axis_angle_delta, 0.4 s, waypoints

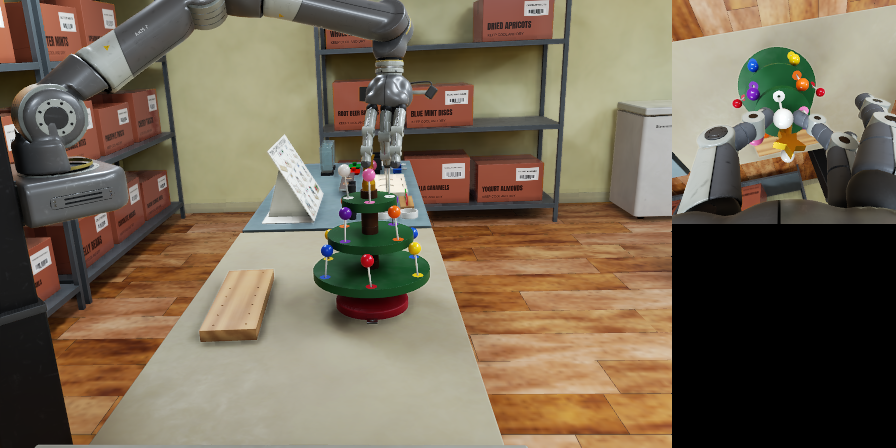R 638 -349 351, -10 -6 -99, -84 -53 11, 23, tips 0 -25 176, 30 100 173, 0 21 178, -30 100 173. Base. Camera -308 -1205 580, 65 71 -28, 73 -68 -4

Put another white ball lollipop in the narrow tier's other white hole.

position: 0.0 0.0 -1.7; rotation: -0.45 -0.72 -0.53 0.1; gripper: 0.8; thumb: 0.0 0.5 -0.1; index: 0.0 0.0 0.0; middle: 0.0 -0.7 -0.3; ring: 0.0 0.0 0.0
base: 0.0 0.0 0.0
